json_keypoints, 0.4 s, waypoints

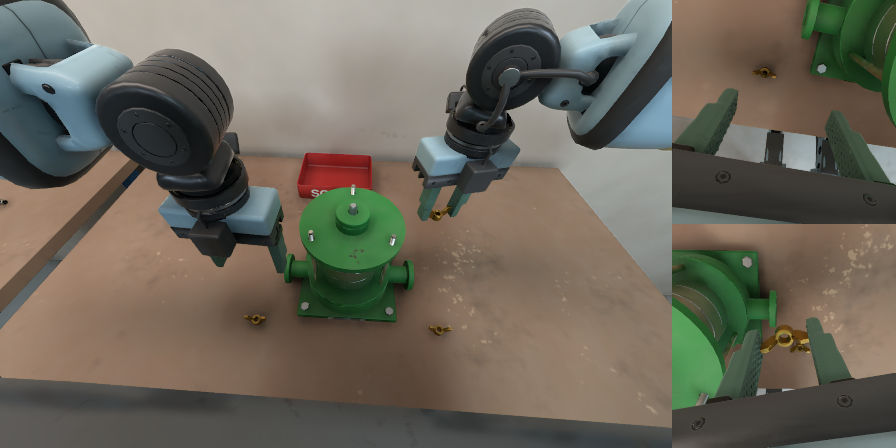R 472 -143 194, 1 0 -100, 24 -97 0, 39. L 367 137 184, 0 0 -100, -5 -100 0, 78. Base. Camera 192 5 482, 64 4 -77, 6 -100 0
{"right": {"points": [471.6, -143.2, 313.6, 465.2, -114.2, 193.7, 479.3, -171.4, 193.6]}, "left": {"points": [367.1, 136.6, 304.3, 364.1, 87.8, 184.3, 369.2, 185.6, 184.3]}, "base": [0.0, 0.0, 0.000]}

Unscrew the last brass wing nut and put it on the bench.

{"right": {"points": [442.5, -204.8, 207.3, 442.1, -182.4, 87.4, 443.0, -226.3, 87.3]}, "left": {"points": [415.9, 74.7, 382.6, 414.6, 25.8, 262.6, 416.4, 123.6, 262.6]}, "base": [-0.1, -0.1, 0.000]}
